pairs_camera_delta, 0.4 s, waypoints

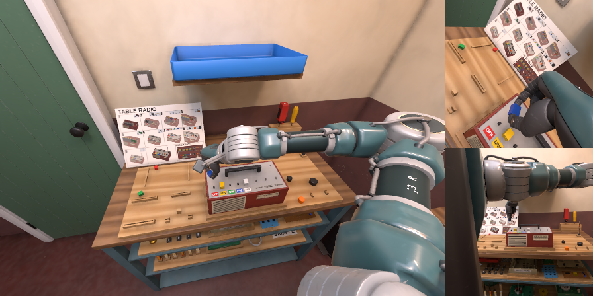R -39 82 552, -6 73 68, -58 -58 57, 7, tips 15 31 124, 16 61 125, 7 45 63, -10 43 56, -22 41 51. Base. Head -31 40. Camera 635, 0 -77 -64

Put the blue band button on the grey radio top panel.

position x=+94 y=+1 z=+16 rotation rx=-0.1 ry=+17.5 rz=+13.6 grip=-7 thumb thumb_x=+1 thumb_y=+12 thumb_z=-4 index index_x=+2 index_y=-11 index_z=-4 middle middle_x=+0 middle_y=+0 middle_z=+0 ring ring_x=+0 ring_y=+1 ring_z=+0 little little_x=+1 little_y=-1 little_z=+1 | base forward=+0 left=+0 turn_left=+0.0
